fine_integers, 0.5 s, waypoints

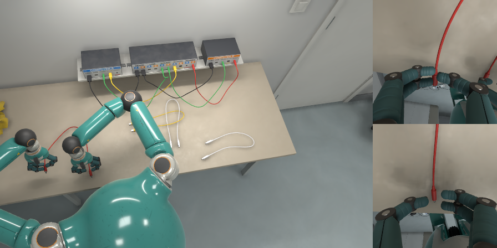R 342 16 30, -16 -2 -99, -24 -97 6, 21, tips 0 -20 129, 12 19 130, -12 18 131. L 438 167 83, -15 9 -98, -29 -96 -5, 3, tips 0 11 130, 12 -7 130, -12 -10 131. Base. Camera -174 -20 1347, 31 -33 -89, -58 -81 10
34168,1600,3040,30724,-3800,-2521,2090,0,-1967,12936,1151,1871,13041,-1152,1795,13056,43819,16734,8287,-30312,4368,2460,300,0,1143,13020,1151,-714,13035,-1151,-1019,13090,0,0,0

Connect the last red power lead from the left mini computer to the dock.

34209,1660,-165,30739,-3813,-2495,2094,0,-1959,12938,1151,1870,13032,-1151,1784,13063,43815,16725,8303,-30315,4364,2459,0,0,-1311,10869,1151,1120,11604,-1152,1296,11535,10,-4,-2
